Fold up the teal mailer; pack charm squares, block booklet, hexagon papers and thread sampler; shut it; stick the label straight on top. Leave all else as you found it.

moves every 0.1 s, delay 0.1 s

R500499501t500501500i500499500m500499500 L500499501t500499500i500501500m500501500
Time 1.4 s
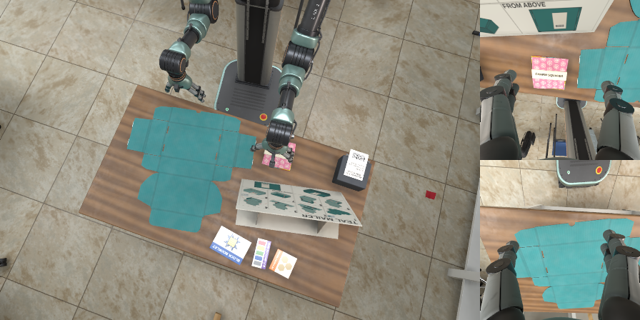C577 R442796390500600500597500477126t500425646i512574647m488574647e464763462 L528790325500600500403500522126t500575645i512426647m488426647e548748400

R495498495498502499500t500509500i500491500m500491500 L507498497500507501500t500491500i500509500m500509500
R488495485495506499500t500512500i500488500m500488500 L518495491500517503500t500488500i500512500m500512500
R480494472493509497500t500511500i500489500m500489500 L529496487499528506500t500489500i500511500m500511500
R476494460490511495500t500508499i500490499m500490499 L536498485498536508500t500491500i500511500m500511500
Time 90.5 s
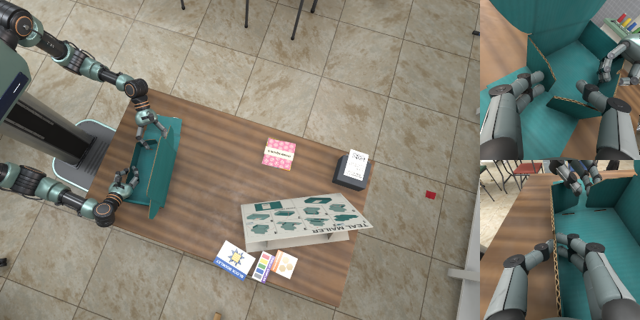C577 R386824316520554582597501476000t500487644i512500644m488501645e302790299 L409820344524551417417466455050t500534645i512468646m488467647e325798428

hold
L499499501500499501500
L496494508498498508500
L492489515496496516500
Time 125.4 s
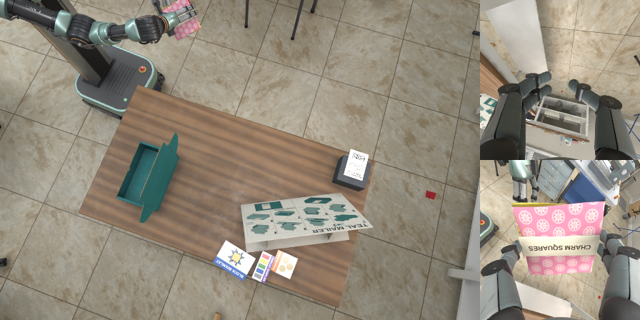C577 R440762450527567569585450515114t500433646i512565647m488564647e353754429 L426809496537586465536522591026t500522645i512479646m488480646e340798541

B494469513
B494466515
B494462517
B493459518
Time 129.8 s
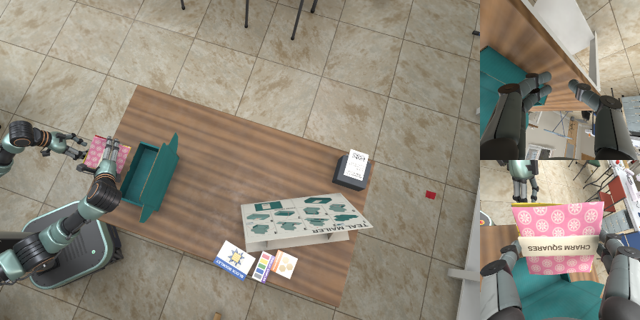C577 R384762313467567567546450573114t500432646i512564647m488563647e342754235 L341809334550586504456521587026t500522645i512479646m488480646e249798300

B497481508
B497485507
B498489505
B499494503
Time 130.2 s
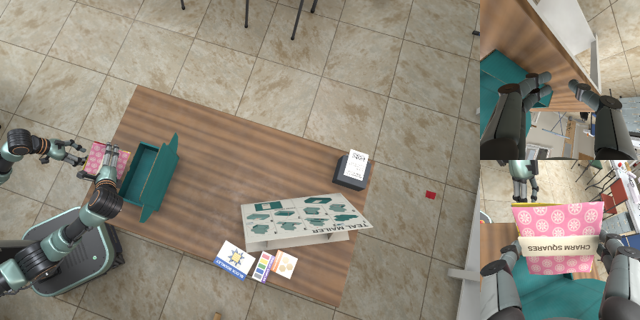C577 R385762309465567566545450574114t500432646i512564647m488563647e343754230 L340809329550586505454521586026t500522645i512479646m488480646e250798294

B500497502
B501492509
B502481521
B504469535
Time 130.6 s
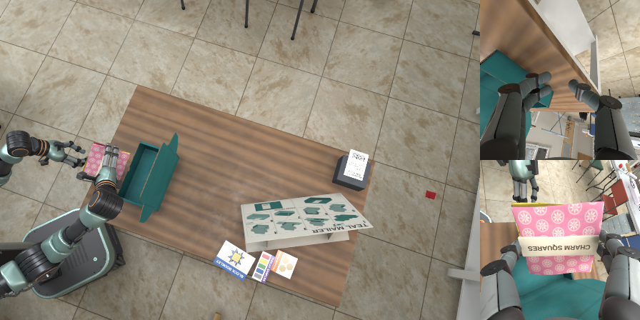C577 R384762310464567565543450575114t500432646i512564647m488563647e345754230 L339809329550586506453522585026t500522645i512479646m488480646e250798290

B507458547
B509448558
B510442566
B511439570
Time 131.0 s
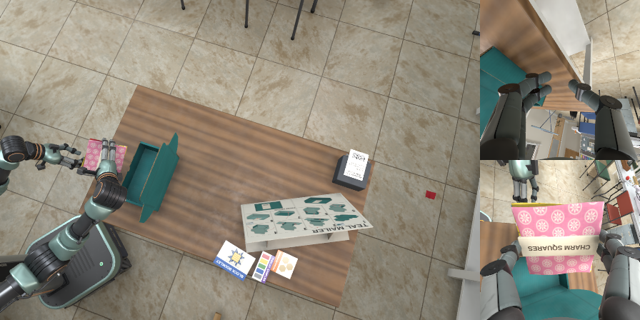C577 R383762313455567559532450581114t500432646i512564647m488563647e357754229 L335809326549586513441522578026t500522645i512479646m488480646e253798274

B512435575
B512435574
B512437572
B511440569
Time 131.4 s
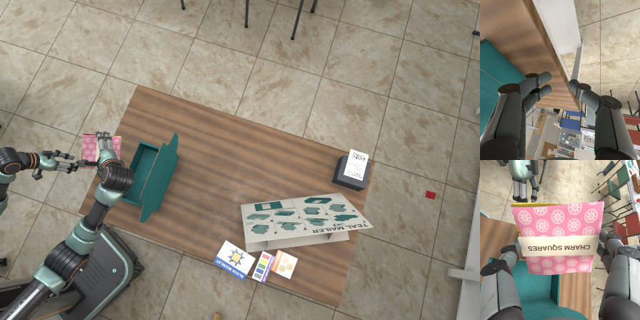C577 R378762320443567548513450586114t500432646i512564647m488563647e372754232 L330809322545586524425522563026t500522645i512479646m488480646e261798253

B509448561
B508455552
B506466539
B503477527
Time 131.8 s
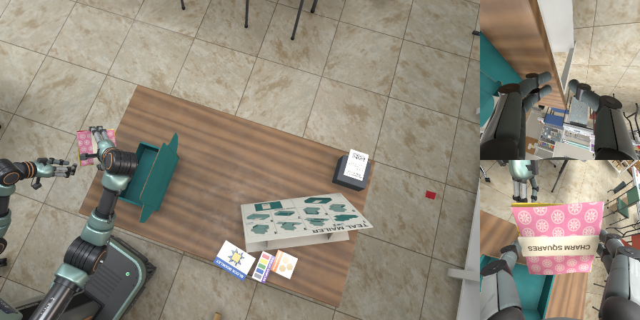C577 R375762324436567537499450587114t500432646i512564647m488563647e382754236 L327809317540586531415521549026t500522645i512479646m488480646e269798239

B501489514
hold
hold
hold
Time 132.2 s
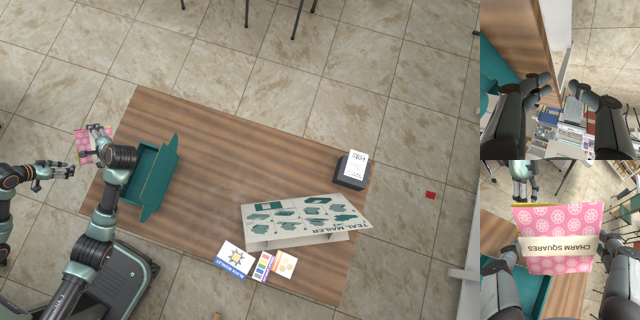C577 R374762325435567535495450587114t500432646i512564647m488563647e383754237 L326809317539586533414521546026t500522645i512479646m488480646e270798237

hold
hold
Rt500512502m500492501
hold
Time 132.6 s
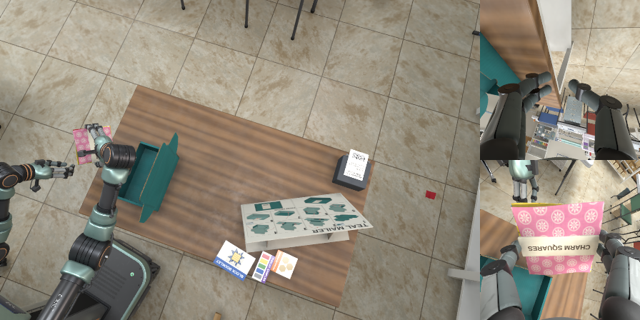C577 R374762325435567535495450587114t500432646i512564647m488563647e383754237 L326809317539586532414521546026t500522645i512479646m488480646e270798237

hold
R505509495494503496500
R513521492488507492500
R518532489483511488500
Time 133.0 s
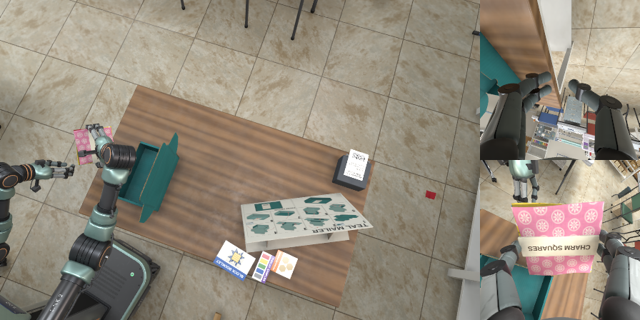C577 R375765324438571533496455589114t500432646i512564647m488563647e383754237 L325809317539586532414521546026t500522645i512479646m488480646e270798237

R521540486479515484500
R524546485477518480500
R525547485478519478500
R526548485481518477500
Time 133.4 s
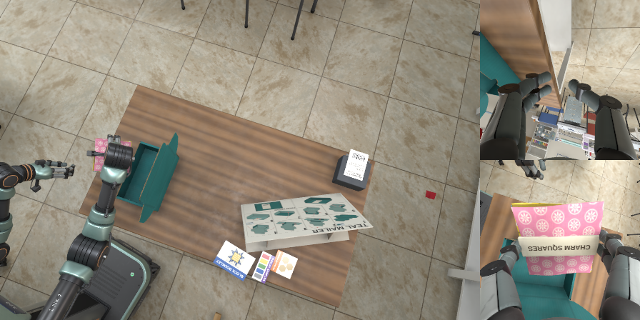C577 R385783318464591519510484598114t500432646i512564647m488563647e379756237 L326809317539586532414521546026t500522645i512479646m488480646e270798237

R527548485485516478500
R525542487489512482500
R521535488492508486500
R514523491495504491500
